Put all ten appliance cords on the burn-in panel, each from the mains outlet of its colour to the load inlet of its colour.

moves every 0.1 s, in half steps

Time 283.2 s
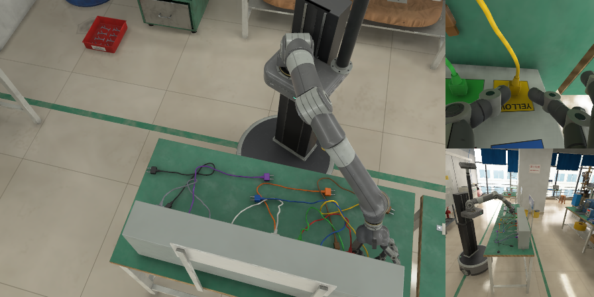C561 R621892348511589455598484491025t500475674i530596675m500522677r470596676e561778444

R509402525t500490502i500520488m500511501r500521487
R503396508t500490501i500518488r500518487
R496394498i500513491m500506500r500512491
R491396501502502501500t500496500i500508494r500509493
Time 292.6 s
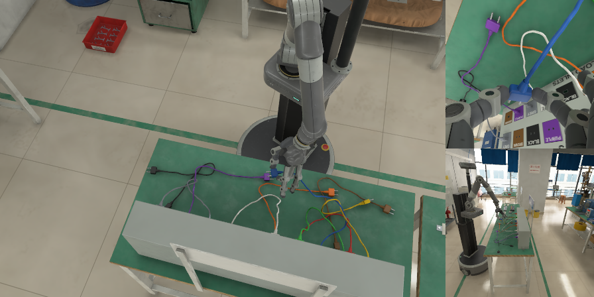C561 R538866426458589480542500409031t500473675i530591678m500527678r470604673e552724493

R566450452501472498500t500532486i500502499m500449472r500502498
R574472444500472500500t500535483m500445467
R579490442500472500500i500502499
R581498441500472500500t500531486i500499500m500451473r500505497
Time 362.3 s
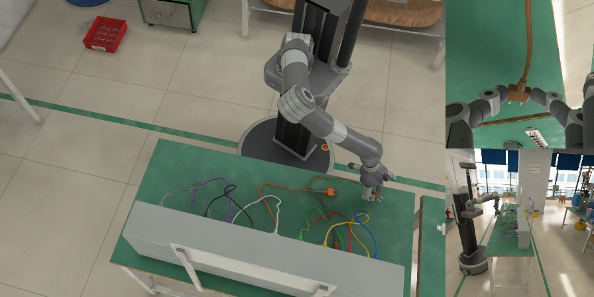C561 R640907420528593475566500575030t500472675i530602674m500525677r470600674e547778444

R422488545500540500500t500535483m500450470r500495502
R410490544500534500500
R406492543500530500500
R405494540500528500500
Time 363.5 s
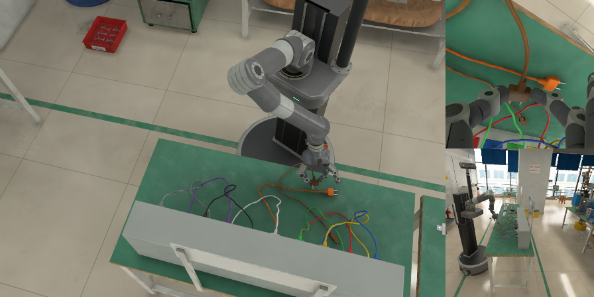C561 R576904433506593463599500516030t500472675i530604673m500525677r470591678e505767467

R396496489500522500500t500515495m500476491r500498501
R397496493499520502500i500498501r500503499e440492566
R397498498499516502500
R397498506500512500500r500504498
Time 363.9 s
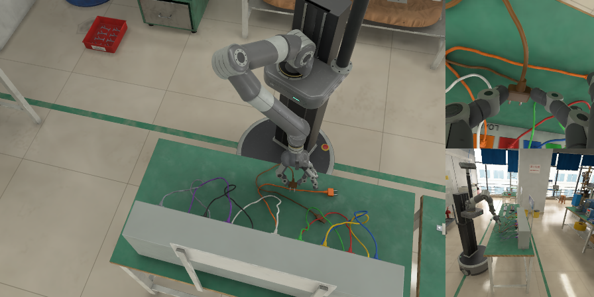C561 R553903432500593462600500501031t500472675i530602674m500526677r470591678e492765482

R399498514499510502500
R400498521499510502500
R400498527500512500500
R402498532500512500500
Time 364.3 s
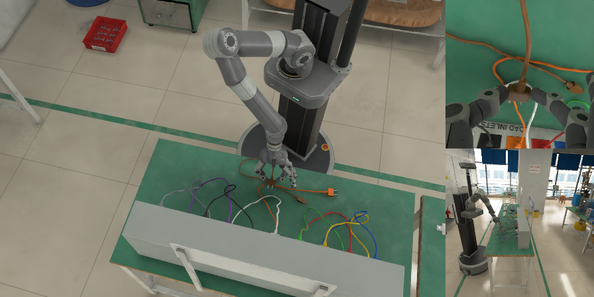C561 R531903436497593463600500492031t500472675i530601674m500526677r470593677e485760498

R405496540499512502500
R409498546499510502500
R413496552500510500500
R414494559502512501500
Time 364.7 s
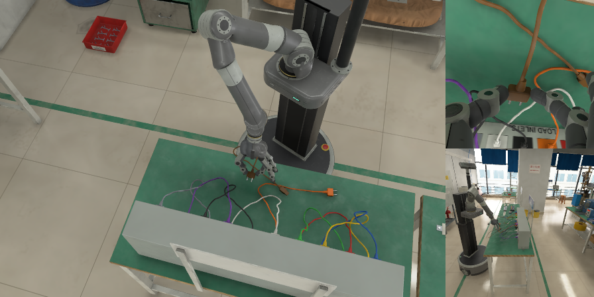C561 R510902445494593463599500484031t500472675i530601674m500526677r470594676e482755516

R419492563502512501500
R424492568500510500500
R428492574500508500500
R433490580500508500500
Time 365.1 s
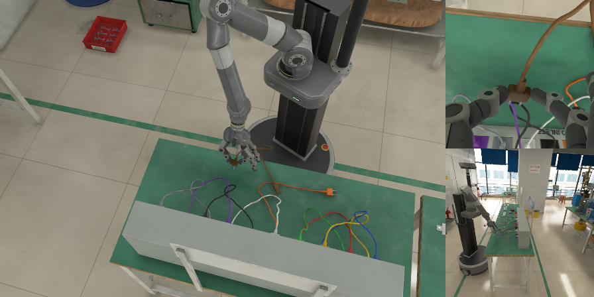C561 R492900461491593463597500477031t500472675i530601674m500526677r470594676e484750533

R444488585500508500500e519484588
R457490591500508500500e521488594
R470492592501506503500e525490589
R478492582501504503500e527492579
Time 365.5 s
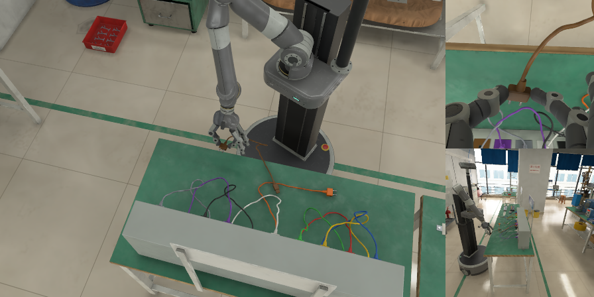C561 R482898480489593464596500472031t500472675i530601674m500526677r470594676e489747553

R484494563500504500500e525492558
R487496540e520492530
R493498517e509494508
Re503496497
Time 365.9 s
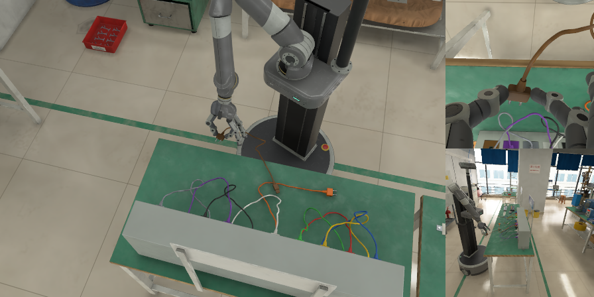C561 R479897490488592464595500470031t500472675i530601674m500526677r470594676e493746562

hold
R500500500
hold
R492494499
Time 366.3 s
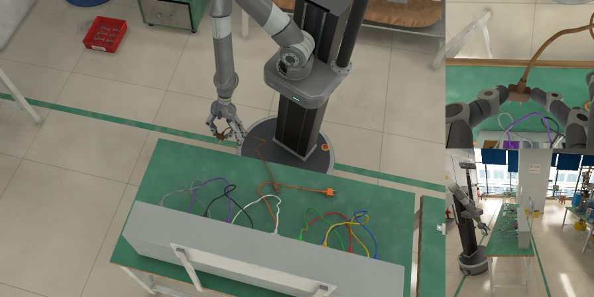C561 R479897490488593464595500470031t500472675i530601674m500526677r470594676e493745561

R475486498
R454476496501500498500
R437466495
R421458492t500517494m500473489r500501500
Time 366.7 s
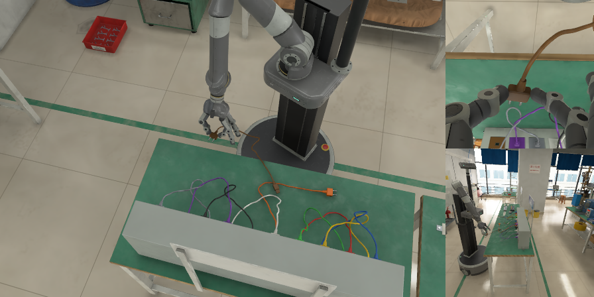C561 R470892489489593464595500470031t500472675i530601674m500526677r470594676e498738551

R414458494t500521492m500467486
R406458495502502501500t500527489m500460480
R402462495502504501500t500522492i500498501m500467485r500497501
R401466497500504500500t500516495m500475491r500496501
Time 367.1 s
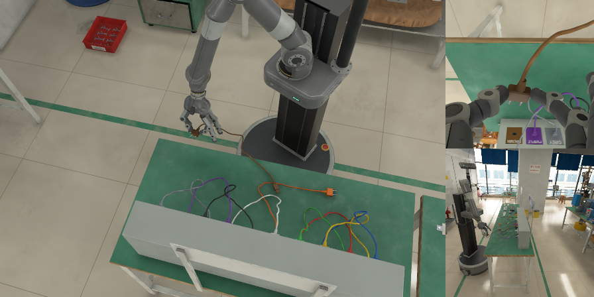C561 R450882488489593464595500469030t500472675i530601674m500525677r470594677e502733534

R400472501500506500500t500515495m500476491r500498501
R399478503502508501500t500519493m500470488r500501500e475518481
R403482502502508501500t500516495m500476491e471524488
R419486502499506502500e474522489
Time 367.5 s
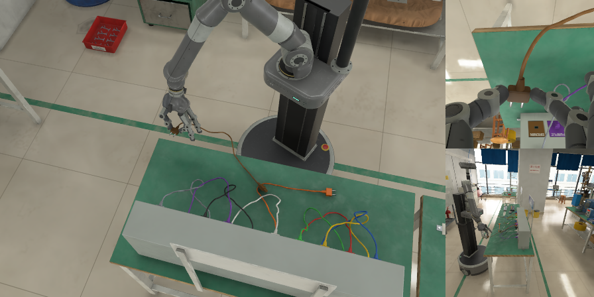C561 R428877488488593466593499464030t500472675i530599675m500525677r470593677e497737529

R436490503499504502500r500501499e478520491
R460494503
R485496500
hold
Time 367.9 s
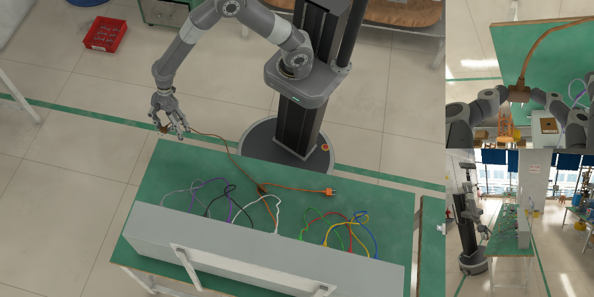C561 R418876488487593465593499463030t500472675i530599675m500525677r470594676e494740527

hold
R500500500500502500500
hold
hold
